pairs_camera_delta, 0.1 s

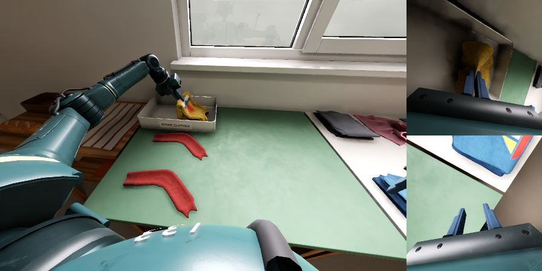R 473 143 309, 8 70 71, 55 56 -62, 40. L -112 -183 684, 47 46 76, 88 -28 -38, 4. Base. Head 22 42. Camera 436, 0 -74 -67

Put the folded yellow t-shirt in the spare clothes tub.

R: position x=+0 y=+0 z=+0 | L: position x=-15 y=+11 z=+12 rotation rx=-0.5 ry=+1.0 rz=-1.1 grip=-4 | base forward=+0 left=+0 turn_left=+0.0 | head pan=-0.1 tilt=+0.0
